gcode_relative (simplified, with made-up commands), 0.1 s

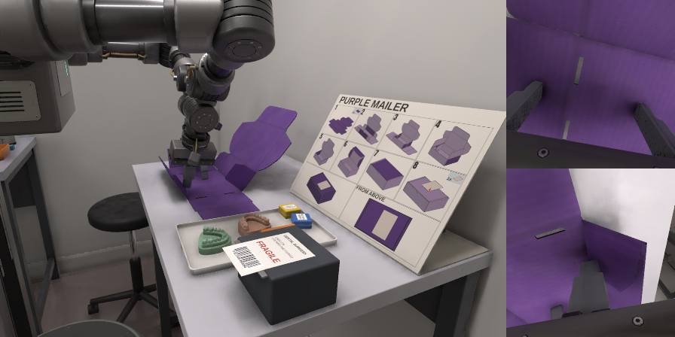R 391 -63 35, -13 34 -93, -99 0 14, 0. L 466 92 16, 9 0 -100, 0 -100 0, 110. Base. Camera 221 -893 330, 39 87 -29, 92 -40 0

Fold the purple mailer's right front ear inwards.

T1 G91 G1 X12.0 Y-0.7 Z5.1 A-1.5 B-0.9 C0.1 S0.0
T2 G91 G1 X0.0 Y0.0 Z0.0 A0.0 B0.0 C0.0 S110.0
